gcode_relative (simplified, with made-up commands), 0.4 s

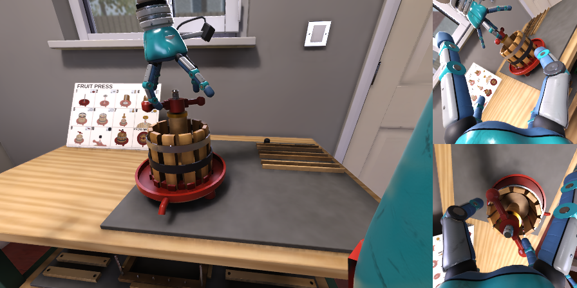R 468 -283 248, 1 -25 -97, -6 97 -25, 95, tips 0 -53 123, 98 0 107, 0 55 121, -98 0 106. L 457 12 216, 13 -98 -13, -99 -12 -8, 120, tips 0 67 123, 93 0 112, 0 -66 123, -93 0 112. Base. Head -46 24. Camera 141 -66 298, 63 -66 -41, -72 -70 0

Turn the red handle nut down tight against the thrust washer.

T1 G91 G1 X31.5 Y-47.8 Z-0.9 A-0.2 B0.1 C1.3 S96.6
T2 G91 G1 X0.0 Y0.0 Z0.0 A0.0 B0.0 C0.0 S119.8
